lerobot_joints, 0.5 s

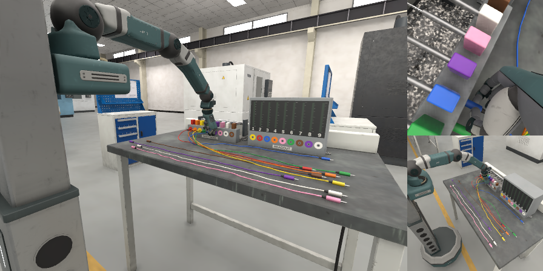R joints -3 82 48 42 107, 753 60 42, 27 59 -76, -11 -77 -63, 0, tips 14 37 105, 19 56 108, 7 45 63. Torso joints 820. Base. Camera -201 -573 260, 81 56 -20, 57 -82 0
{"j1.pos": -2.7, "j2.pos": 81.7, "j3.pos": 47.8, "j4.pos": 42.2, "j5.pos": 107.3, "grip.pos": 0, "thumb_x.pos": 14.3, "thumb_y.pos": 36.7, "thumb_z.pos": 105.1, "index_x.pos": 18.9, "index_y.pos": 55.6, "index_z.pos": 108.0, "middle_x.pos": 6.8, "middle_y.pos": 44.7, "middle_z.pos": 62.8, "t1.pos": 820.0, "forward.pos": 0.0, "left.pos": 0.0, "turn_left.pos": 0.0}

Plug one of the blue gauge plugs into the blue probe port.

{"j1.pos": -2.4, "j2.pos": 82.2, "j3.pos": 46.6, "j4.pos": 42.6, "j5.pos": 106.8, "grip.pos": 0, "thumb_x.pos": 15.9, "thumb_y.pos": 43.6, "thumb_z.pos": 102.1, "index_x.pos": 19.9, "index_y.pos": 48.3, "index_z.pos": 104.9, "middle_x.pos": 6.8, "middle_y.pos": 44.7, "middle_z.pos": 62.7, "t1.pos": 820.0, "forward.pos": 0.2, "left.pos": 0.0, "turn_left.pos": 0.0}
